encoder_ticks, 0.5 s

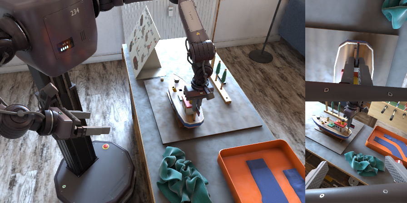R joints -15 64 28 133 -64 20 -136, 407 -178 402, 34 79 -52, 94 -21 28, 110. L joints 98 39 -124 86 -62 8 -85, 525 252 176, 0 0 -100, -66 -75 0, 7. Torso joints 845. Base. Camera 827 -464 945, -43 58 -69, 81 59 -1
1882,2776,2361,3559,1319,2271,499,110,3166,2495,642,3023,1343,2144,1083,7,845,0,0,2048

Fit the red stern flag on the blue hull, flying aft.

1882,2775,2361,3560,1318,2271,499,110,3137,2485,637,3002,1366,2134,1077,0,845,0,0,2048
